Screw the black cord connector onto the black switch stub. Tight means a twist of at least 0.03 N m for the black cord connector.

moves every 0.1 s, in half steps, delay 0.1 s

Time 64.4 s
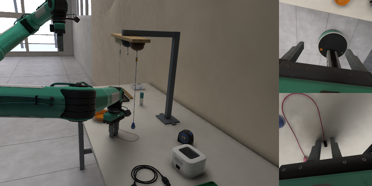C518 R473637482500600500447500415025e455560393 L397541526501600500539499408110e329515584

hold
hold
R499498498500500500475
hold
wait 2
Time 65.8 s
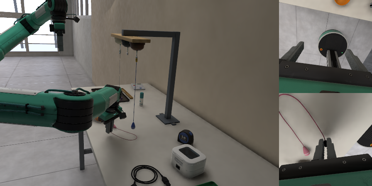C518 R467629480490596525436513425008e455562376 L397541526501600500539499408110e329515584

R487474500532516515500
R488472504532516515500
R491472504532516515500
R493472504530516516500
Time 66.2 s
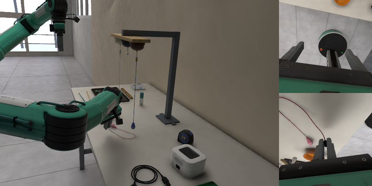C518 R465624481485588546427521435008e454566366 L397541526501600500539499408110e329515584

R494470505532516515500
R495470507531516513500
R496470509532516515500
R496468511532516515500
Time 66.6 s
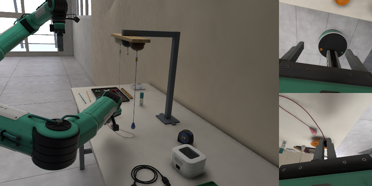C518 R464618482483573566417526450008e452572356 L397541526501600500539499408110e329515584

R498468510532516515500
R499466512530516514500e487528479
R501464511530516514500e487526479
R502464513532516515500e486530480
